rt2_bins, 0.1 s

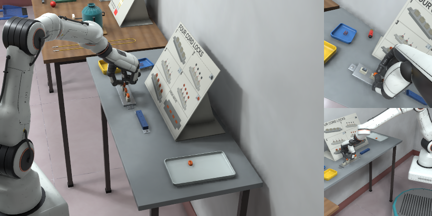R 640 293 34, 2 7 -100, 94 -33 0, 0, tips 24 55 154, 26 79 157, 9 63 94, -14 60 84, -31 58 76. Base. Camera -268 -1226 1077, 49 68 -55, 82 -58 1

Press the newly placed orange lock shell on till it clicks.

0 128 129 128 128 128 128 255 128 128 128 128 128 128 128 128 128 128 128 128 128 128 128 128 128 128
